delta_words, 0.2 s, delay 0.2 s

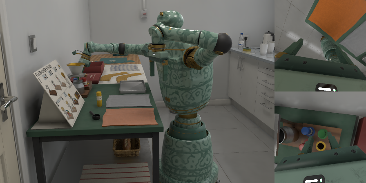R -422 385 1958, -40 90 -18, -40 0 92, 48. L 96 277 1341, 0 100 0, -43 0 90, 110. Base. Camera 492, -1 25 97, 100 2 0

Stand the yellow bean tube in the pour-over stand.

R right 65 up 51 near 55 tipaway 0 open 5 L right 0 tipaway 0 B500500500
